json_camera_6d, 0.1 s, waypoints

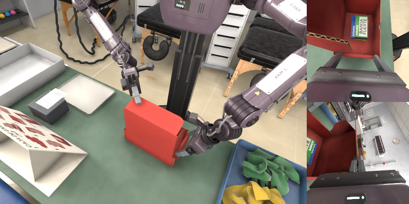R -53 0 685, 27 80 -53, -6 -54 -84, 2. L 123 161 745, -49 38 79, 53 -59 61, 100. Base. Camera 1508, 6 -69 -72
{"right": {"position": [-0.053, 0.000, 0.685], "rotation": [0.960, -0.262, 0.099, -0.061, -0.539, -0.840], "gripper": 0.002}, "left": {"position": [0.123, 0.161, 0.745], "rotation": [-0.696, -0.713, -0.091, 0.528, -0.593, 0.608], "gripper": 0.100}, "base": [0.000, 0.000, 0.000]}

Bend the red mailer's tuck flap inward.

{"right": {"position": [-0.053, 0.007, 0.690], "rotation": [0.963, -0.198, 0.186, 0.016, -0.641, -0.767], "gripper": 0.000}, "left": {"position": [0.125, 0.165, 0.754], "rotation": [-0.705, -0.704, -0.085, 0.521, -0.596, 0.611], "gripper": 0.100}, "base": [0.000, 0.000, 0.000]}
